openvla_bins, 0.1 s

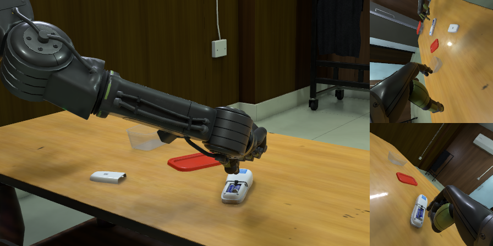R 95 85 1101, 13 73 67, 19 -68 71, 0, tips 21 45 82, 18 48 125, 6 44 74, -10 40 67, -22 39 60. L -298 -95 1451, 30 71 64, -85 -10 51, 88, tips 15 5 124, 24 -98 126, 6 -98 125, -10 -41 66, -21 -39 60. Camera 430, -3 -97 -26

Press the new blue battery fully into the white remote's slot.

127 134 127 128 128 128 0 128 128 127 128 128 128 128 128 128 128 128 128 128 128 128 128 128 128 128 128 128 234 128 128 128 128 128 128 128 128 128 128 128 128 128 128 128
